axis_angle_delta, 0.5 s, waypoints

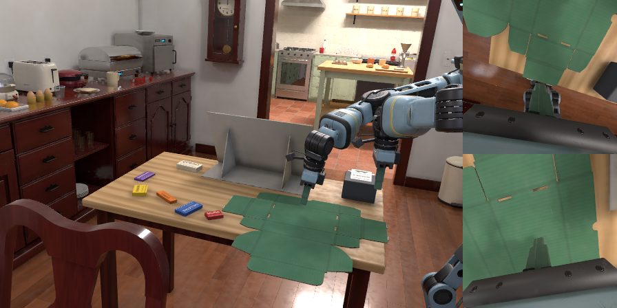R 612 -67 53, 12 -4 -99, -29 -96 0, 0. L 409 22 162, -1 1 -100, -20 -98 -1, 0. Base. Camera 846 1183 619, 1 -95 -32, -100 -3 5

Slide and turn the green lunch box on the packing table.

right position: 0.1 0.2 -0.6; rotation: 0.31 -0.95 0.00 0.5
left position: -4.5 -9.3 -11.8; rotation: -0.13 0.04 -0.99 3.9; gripper: 0.0
base: 0.0 0.0 0.0
